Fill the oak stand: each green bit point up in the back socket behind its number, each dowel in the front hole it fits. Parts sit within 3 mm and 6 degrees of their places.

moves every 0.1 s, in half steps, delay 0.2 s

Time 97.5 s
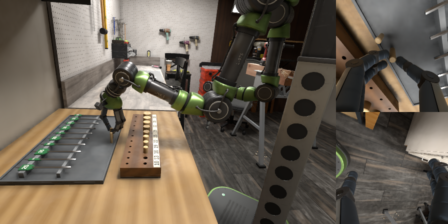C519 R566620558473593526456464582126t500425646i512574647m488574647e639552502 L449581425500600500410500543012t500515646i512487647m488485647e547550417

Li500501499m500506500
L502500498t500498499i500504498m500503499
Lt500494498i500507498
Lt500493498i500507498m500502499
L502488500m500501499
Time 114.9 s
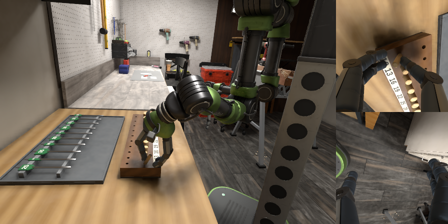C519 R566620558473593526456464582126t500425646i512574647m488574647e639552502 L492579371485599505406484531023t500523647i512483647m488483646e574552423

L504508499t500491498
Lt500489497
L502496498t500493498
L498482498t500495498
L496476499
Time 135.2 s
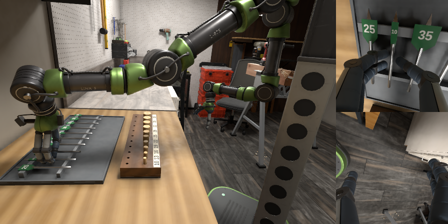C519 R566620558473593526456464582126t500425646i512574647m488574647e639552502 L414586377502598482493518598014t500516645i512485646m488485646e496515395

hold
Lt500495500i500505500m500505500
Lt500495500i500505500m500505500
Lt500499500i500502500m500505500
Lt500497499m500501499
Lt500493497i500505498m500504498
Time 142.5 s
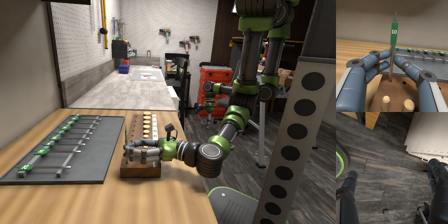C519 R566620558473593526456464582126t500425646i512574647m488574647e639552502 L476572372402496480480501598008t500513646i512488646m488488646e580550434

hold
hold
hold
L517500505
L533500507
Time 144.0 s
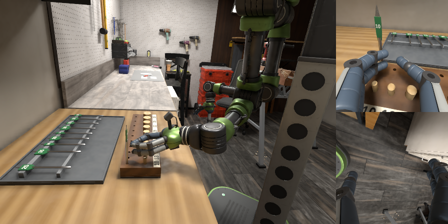C519 R566620558473593526456464582126t500425646i512574647m488574647e639552502 L479573379405523478479508598014t500516646i512485646m488485646e586547442

L427488563504500452500
L414486571504498452500
L399488573504496452500
L385492571501494454500
L376496563499492453500
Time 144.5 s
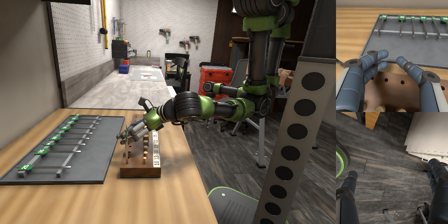C519 R566620558473593526456464582126t500425646i512574647m488574647e639552502 L465572392418554479483512598014t500516646i512485646m488485646e589549430

L370502554495490453500
L371508548495490453500
L371514544495490453500
L377522545497490453500
L384526544498492451500
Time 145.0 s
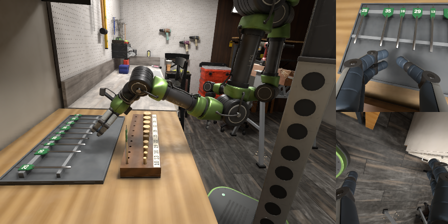C519 R566620558473593526456464582126t500425646i512574647m488574647e639552502 L440573404442577473482521596014t500516646i512485646m488485646e561552416

L395528546500494451500
L406526544500496451500
L422522544502496452500
L436516543502498452500
L455504541501498454500
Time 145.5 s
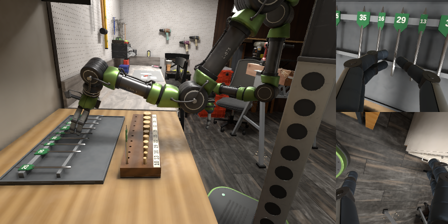C519 R566620558473593526456464582126t500425646i512574647m488574647e639552502 L418580413472591469486528595014t500516646i512485646m488485646e524542415

L467494539501498458500
L482488534499498465500
L492488525498498473500
L499496516499500484500
L503502509
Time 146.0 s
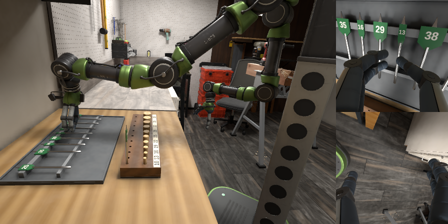C519 R566620558473593526456464582126t500425646i512574647m488574647e639552502 L410580421501595468493532595014t500516646i512485646m488485646e499522419

L504506503501500496500
hold
hold
hold
hold
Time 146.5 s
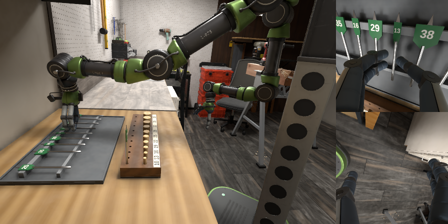C519 R566620558473593526456464582126t500425646i512574647m488574647e639552501 L410581422507594468495532594014t500516646i512485646m488485646e493515420

hold
hold
L504496501
L506496501
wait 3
L502510500500498500500
L500522498500496500500
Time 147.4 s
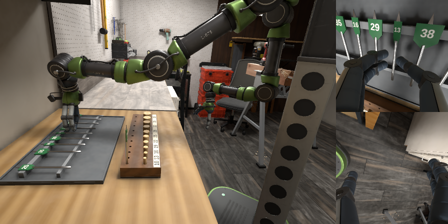C519 R566620558473593526456464582126t500425646i512574647m488574647e639552502 L410581422507595468495532594014t500516646i512485646m488485646e494516420

L500526498
L502522498
L502514500
hold
hold
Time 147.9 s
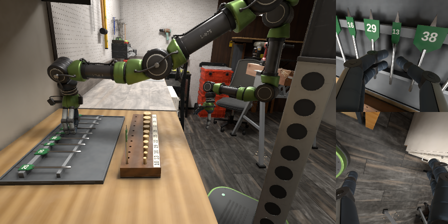C519 R566620558473593526456464582126t500425646i512574647m488574647e639552502 L410585422508594468493532594014t500516646i512485646m488485646e493515420

hold
hold
Lt500494500i500505500m500504500
hold
Lt500494500i500505500m500504500
Lt500494500i500505500m500505500
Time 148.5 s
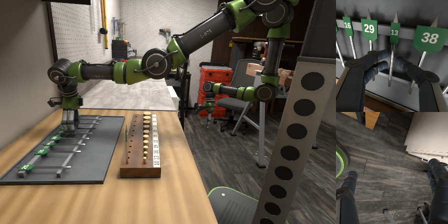C519 R566620558473593526456464582126t500425646i512574647m488574647e639552502 L410586422508595468493532594010t500514646i512487647m488487646e493514420

Lt500499499i500501500
Lt500497498i500502499m500501499
Lt500493496i500505497m500504497
Lt500488495i500508497m500506497
L504488499500500502500i500508497m500508497
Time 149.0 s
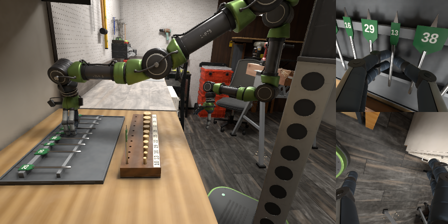C519 R566620558473593526456464582126t500425646i512574647m488574647e639552502 L410586422508595468493532594004t500511646i512490647m488490647e493514420

L509474497499500504500
L518462491500500512500
L533458481502502523500i500509496
L551460472505502533500
L567464464506504541500
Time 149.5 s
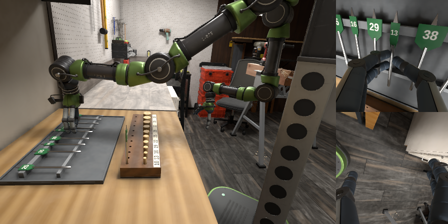C519 R566620558473593526456464582126t500425646i512574647m488574647e639552502 L411582421504595468492532594002t500509645i512490647m488490646e495518420

L575466459505504545500
L580470454504504549500
L582474454504502549500
L583476452504502551500
L583478452502502551500
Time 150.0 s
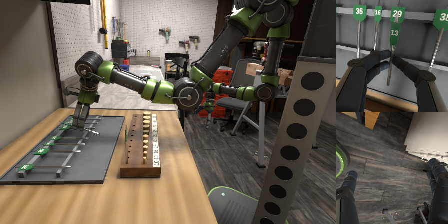C519 R566620557473593526456464582126t500425646i512574647m488574647e639552502 L423576413476593473486525596002t500509645i512490646m488489646e520539416

L581478452502500551500
L581478452502500551500
L581478452500500551500
L581478452500500551500
L578480454498498550500
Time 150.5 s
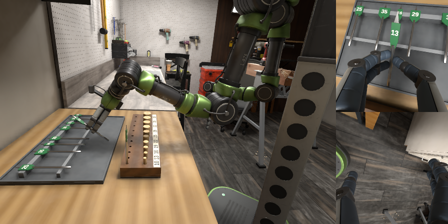C519 R566620558473593526456464582126t500425646i512574647m488574647e639552502 L438571404444579475479516597002t500509645i512490646m488489646e551551414

L578480454498498550500
L578480454496498550500
L578480454496496552500
L578480454494496552500
L578482454494494552500
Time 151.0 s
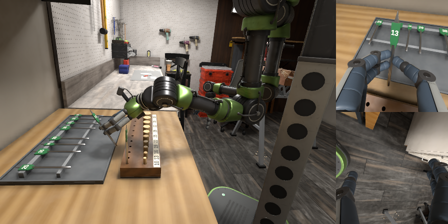C519 R566620558473593526456464582126t500425646i512574647m488574647e639552502 L453567394420555475475508596002t500509645i512490646m488489646e579552421

L577484451492494549500
L574488453490494549500
L570492454490494547500
L561498461491494541500
L543510470493494531500
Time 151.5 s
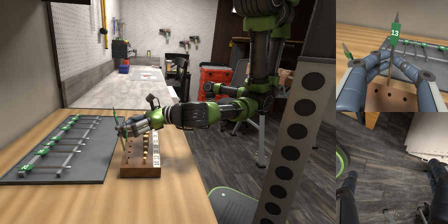C519 R566620558473593526456464582126t500425646i512574647m488574647e639552502 L468563385407524470470502595002t500509645i512490646m488489646e593547435

L527516482495496521500
L513514492
hold
L502502498t500491496m500509496
hold
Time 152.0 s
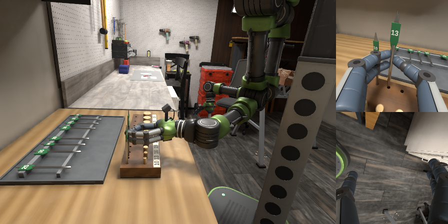C519 R566620558473593526456464582126t500425646i512574647m488574647e639552502 L475564380406505467467500594002t500509645i512490646m488489646e593546442

hold
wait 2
L500500498
L498500498
hold
hold
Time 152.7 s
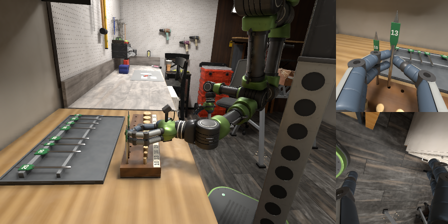C519 R566620558473593526456464582126t500425646i512574647m488574647e639552502 L475565380406505467467500594002t500509645i512490646m488490646e593546442

hold
L502502500502496500500
L502506500502494498500
L502508502502494498500
L502510500
L502514500
